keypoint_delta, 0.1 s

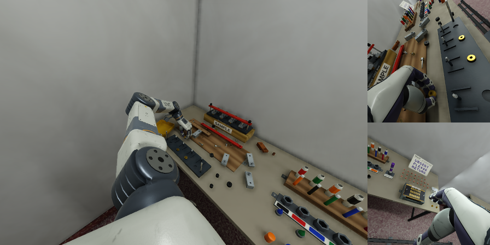R 464 178 -429, 0 100 0, 92 0 40, 96, tips 15 -12 123, 21 106 124, 4 106 125, -13 107 122, -28 104 102. L 11 595 648, 0 100 0, -87 0 49, 10, tips 15 -32 124, 24 -58 125, 6 -56 125, -10 -41 61, -21 -40 55. Base. Head 67 36. Camera 611, 0 59 81, 100 0 0

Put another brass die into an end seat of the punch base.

R500500500 L495463497508500495492500505t501490497i499507498m500504498r500500498l500500498 B500500500 E500500
